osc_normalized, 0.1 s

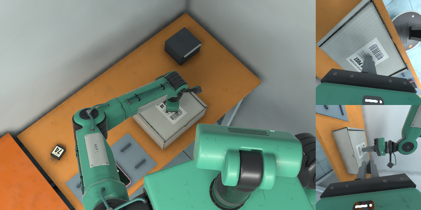R 384 -162 177, 88 37 -31, 28 12 95, 13. L 533 -96 98, 0 -1 -100, -92 39 0, 0. Base. Camera -76 240 1629, 38 -17 -91, -34 -94 4

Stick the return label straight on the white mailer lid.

[0.000, 0.000, 0.000, 0.000, 0.000, 0.000, 0.76, -0.046, -0.018, 0.013, 0.000, 0.000, 0.000, 1.00, 0.000, 0.000, 0.000]
